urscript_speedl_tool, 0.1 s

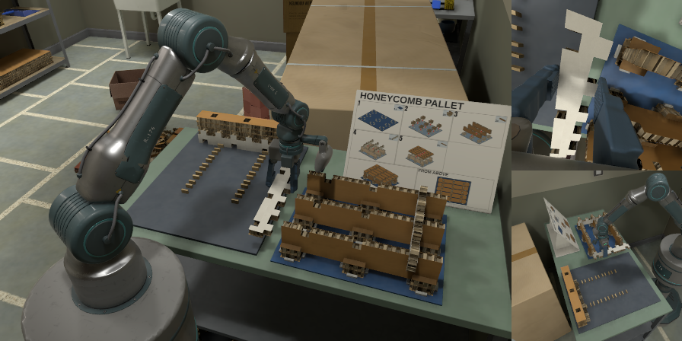R 66 788 1003, 1 100 0, 94 -1 -34, 56. Base. Camera 872, -3 58 81, 100 5 0

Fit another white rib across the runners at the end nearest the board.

speedl(in_tool([0.006, -0.117, -0.156, -0.01, -0.02, -0.39]), a=5)
rq_move(112)
set_base([0.000, 0.000, 0.00])
